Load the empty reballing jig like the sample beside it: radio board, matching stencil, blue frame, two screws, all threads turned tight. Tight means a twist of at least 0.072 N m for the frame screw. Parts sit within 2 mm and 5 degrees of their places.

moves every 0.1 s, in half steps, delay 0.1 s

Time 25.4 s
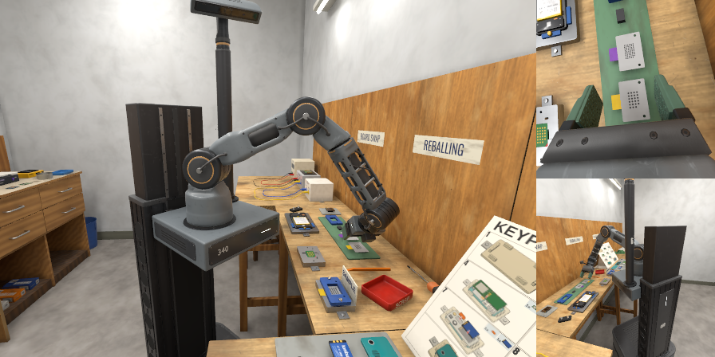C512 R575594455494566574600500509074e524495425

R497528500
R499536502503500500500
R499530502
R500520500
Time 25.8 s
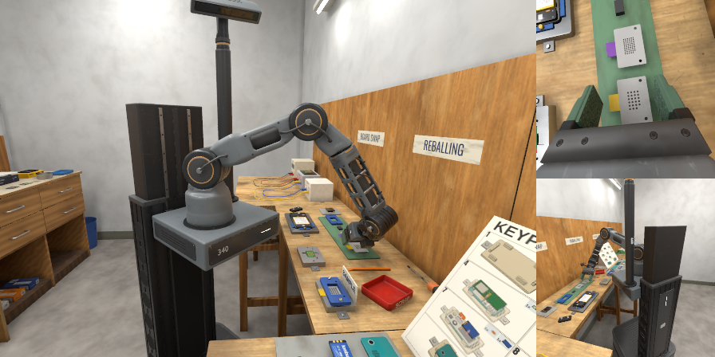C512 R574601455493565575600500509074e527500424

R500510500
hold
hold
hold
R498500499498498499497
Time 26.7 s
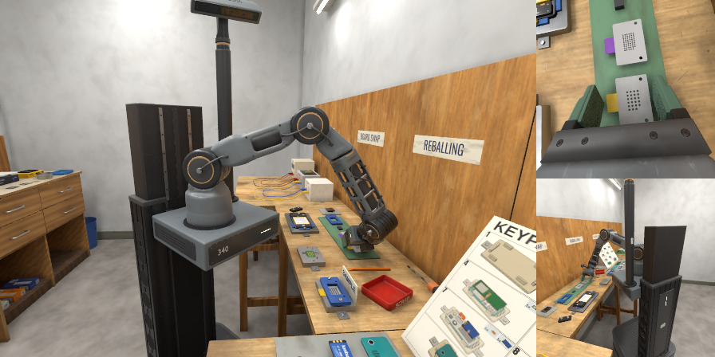C512 R574602455493566575600500509067e527501424

R500500500500500500497
hold
R500500500500500500497
hold
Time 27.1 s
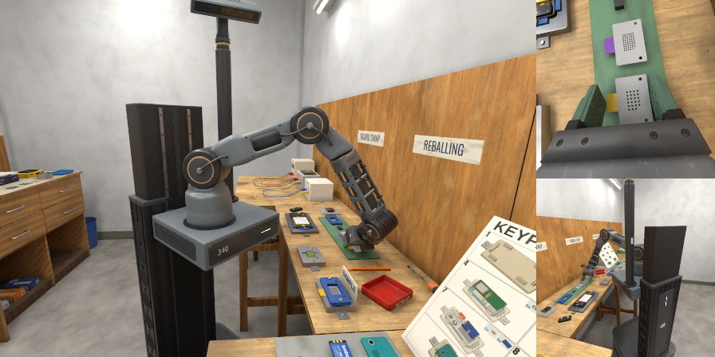C512 R574602455493566575600500509062e527501424

hold
R498492499
R498480499
R485464494
R458452487
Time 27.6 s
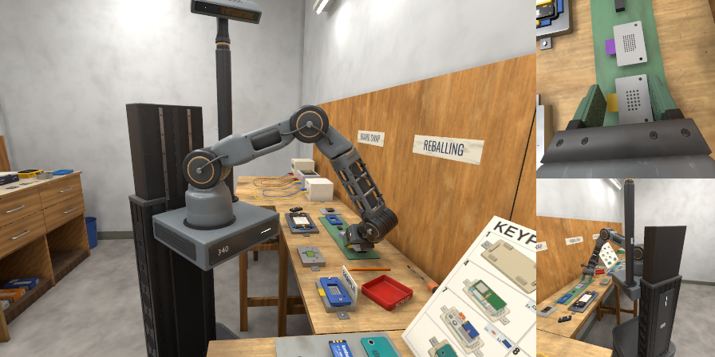C512 R574599455493566575600500509062e525497424

R426450476
R399462466
R380480461
R372496459
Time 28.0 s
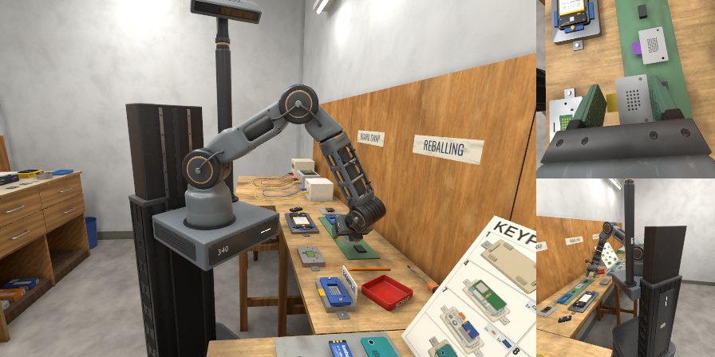C512 R557590449494566575600499509062e516483420

R381510464
R396524467
R424530475
R458534487
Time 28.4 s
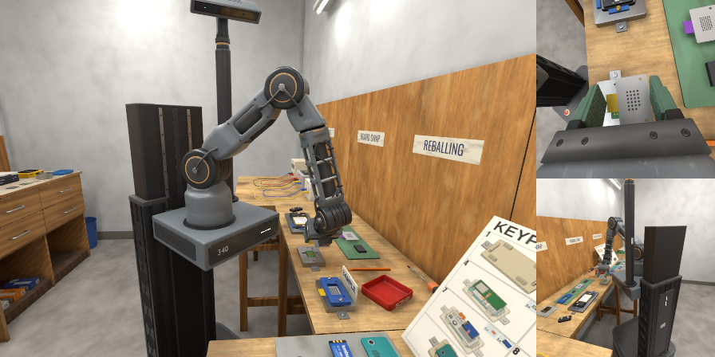C512 R534593442494566575600499509062e511480413

R485528497
R498514499499500502500
hold
R500500500
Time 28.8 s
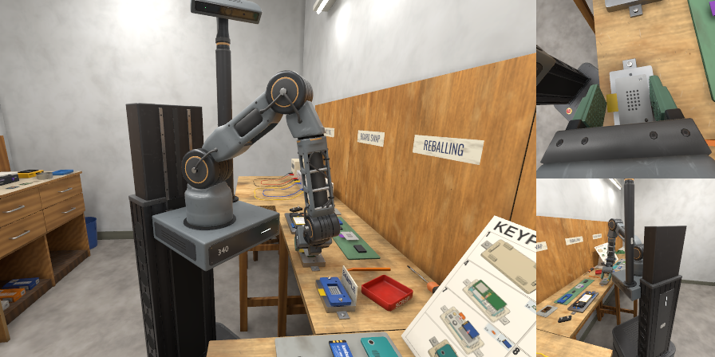C512 R531597441493566575600500509062e512482412

hold
R500504500
R500508500
R502512501500498500500
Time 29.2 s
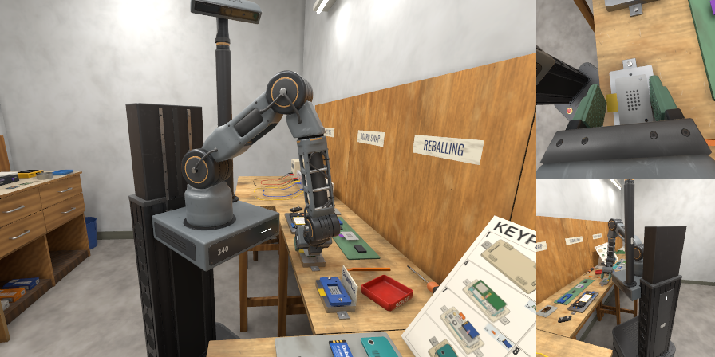C512 R531597441493566575600500509062e513483412

R502514501
R500510500
hold
hold
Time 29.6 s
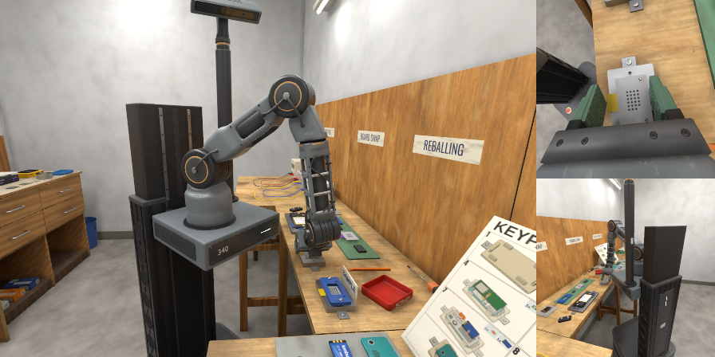C512 R531600441493566575600500510062e514485411

R500500500
hold
R500500500500500500507
hold
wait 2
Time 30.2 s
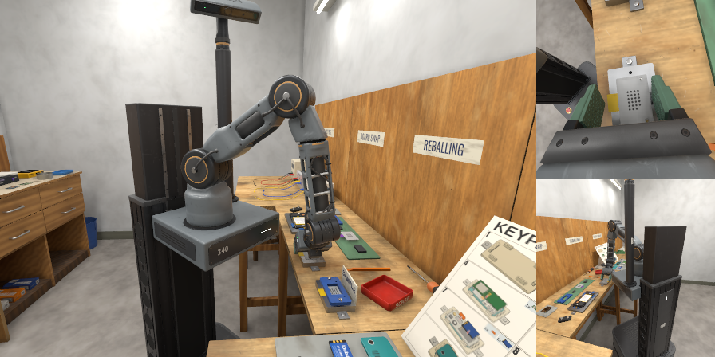C512 R531600441493566575600500510069e514485411

R500494500
R500482500
R500474500
R499470502
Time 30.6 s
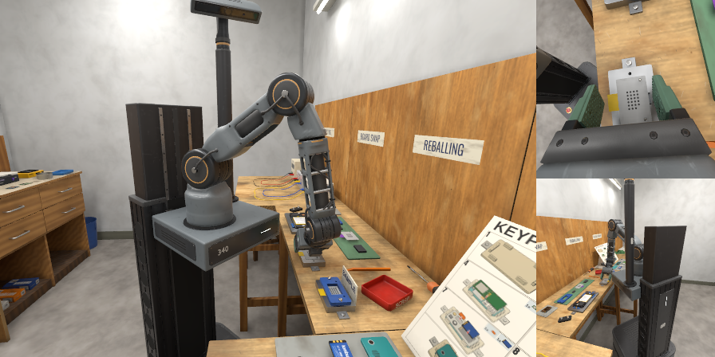C512 R531597441493566575600500510069e512482412

R499476502
R500488500
hold
hold
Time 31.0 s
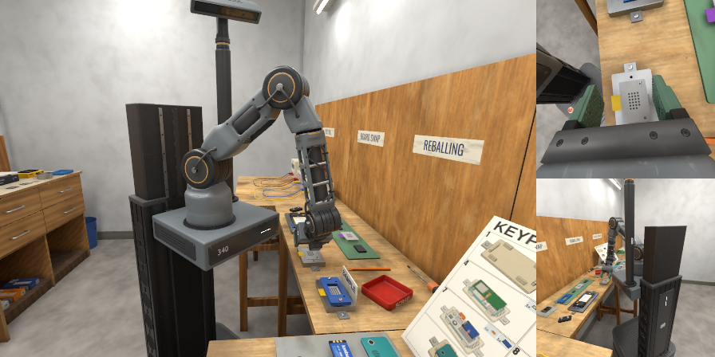C512 R531594441493566575600500510069e511480413

R505498511500500500497
R512494524500500500496
R523488546
R535484567500502500500
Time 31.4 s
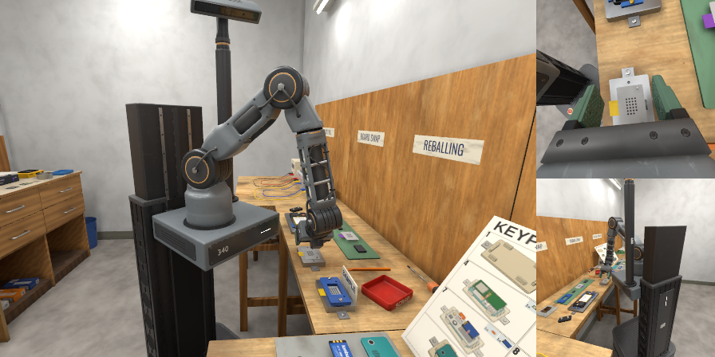C512 R534592446492566575600500510067e511479417

R545482589
R552482602498500499497
R555484609
R558488611500502500500
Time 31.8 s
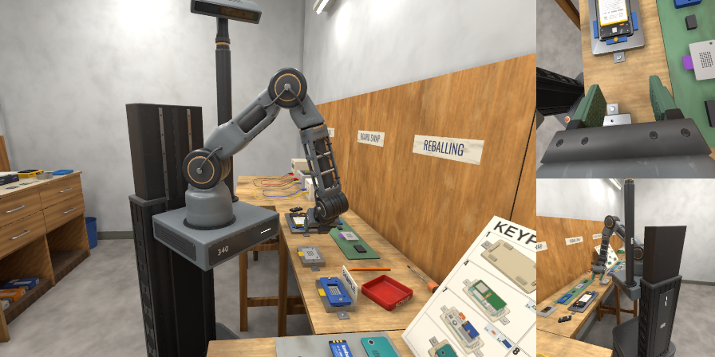C512 R544589466493567574600500510062e513478431

R557496610
R557500610
R557504610
R558508611
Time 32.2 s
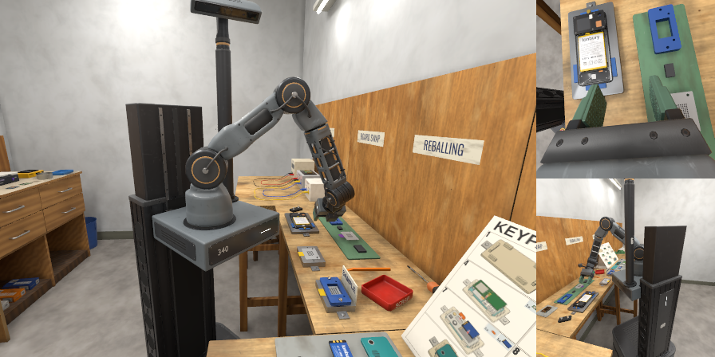C512 R556589489493567574600500509062e516483445

R555514609
R556518607500502500500
R550518595
R542518579
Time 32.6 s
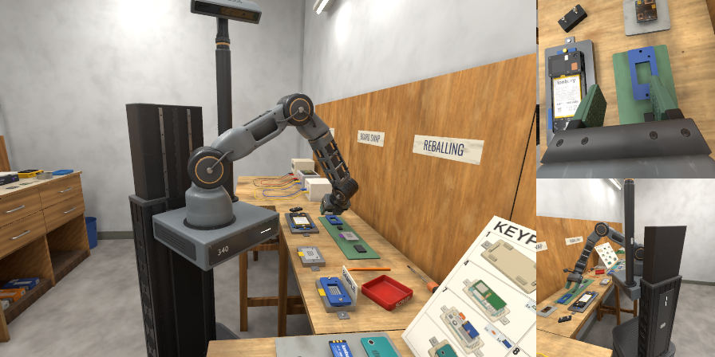C512 R567593511493568573600501509062e520493456

R529514555
R520510534
R509504514
hold
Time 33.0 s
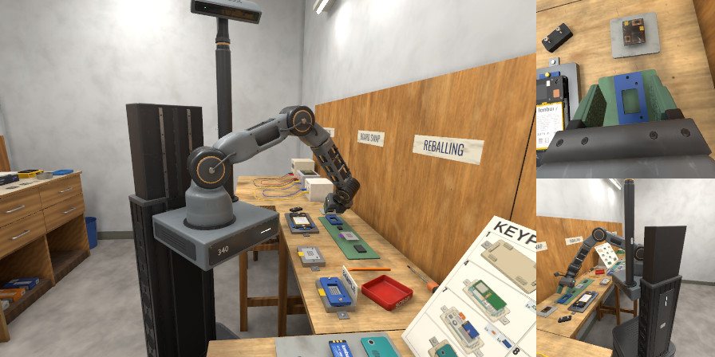C512 R571595520493567573600501509062e521498461

hold
hold
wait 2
R501508498498500499500
R500516497
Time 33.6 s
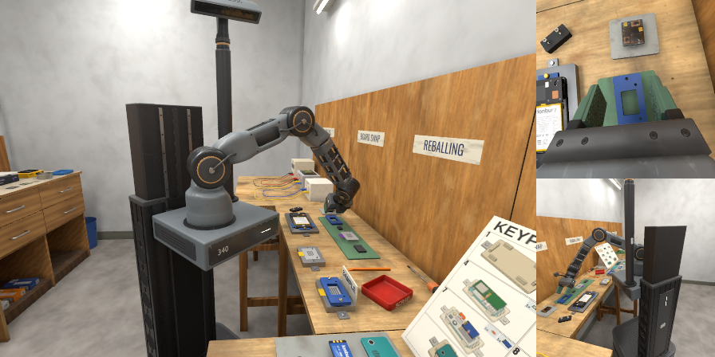C512 R571595519494568573600500508062e521498461

R500530497
R501536496
R500532497
R500520500
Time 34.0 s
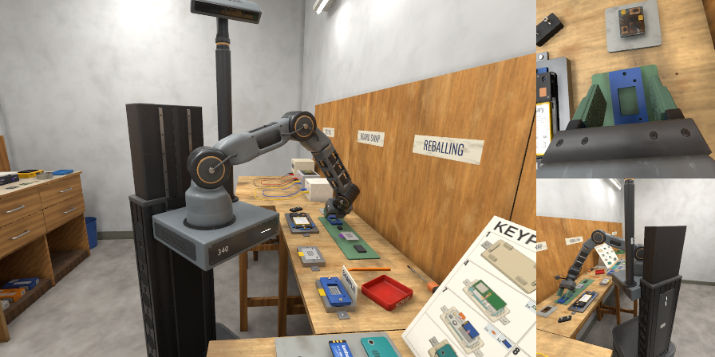C512 R571602519494568573600500508062e523503461

R500510500
hold
hold
hold
R500500500500498500497
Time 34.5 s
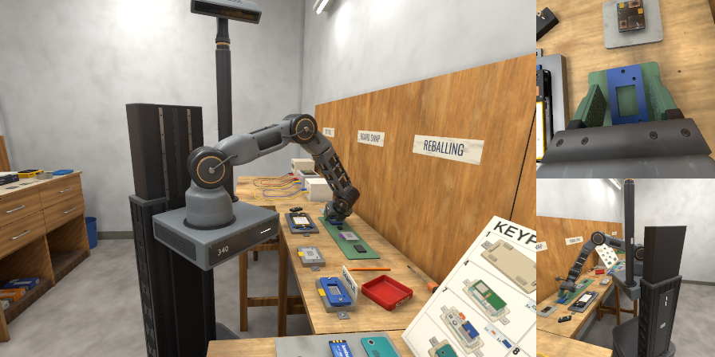C512 R571603519494568573600500508062e524504461

hold
hold
hold
hold
hold
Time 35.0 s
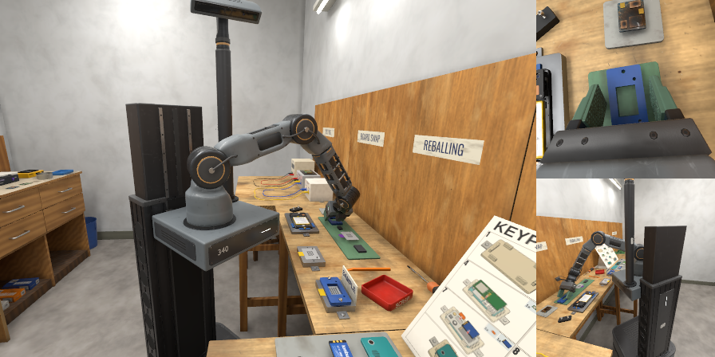C512 R571603519493568573600500509062e524504461

hold
R500500500500500500497
hold
R500500500500500500497
